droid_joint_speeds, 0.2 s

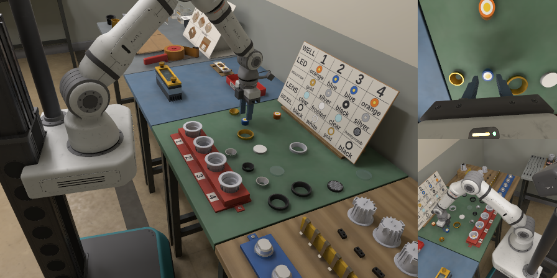R joints -18 44 99 0 37 7, 593 170 45, 1 0 -100, 19 -98 0, 40. Torso joints 490. Base. Camera 208 -900 727, 18 80 -58, 98 -22 1

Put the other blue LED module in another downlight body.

[0.00, 0.09, 0.00, 0.00, -0.09, 0.00, 0.63, 0.000, 0.000, 0.000, 0.00]
